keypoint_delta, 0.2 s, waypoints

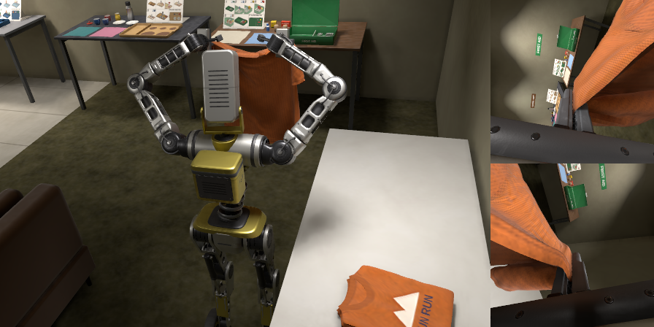R 125 638 1793, 27 32 91, 9 -95 30, 3. L -202 638 1887, 27 31 91, -9 95 -30, 3. Base. Camera 2133, -5 57 82, 100 9 0

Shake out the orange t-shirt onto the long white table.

R500500500500495501499504498 L500500500500495501499504498 B444500501
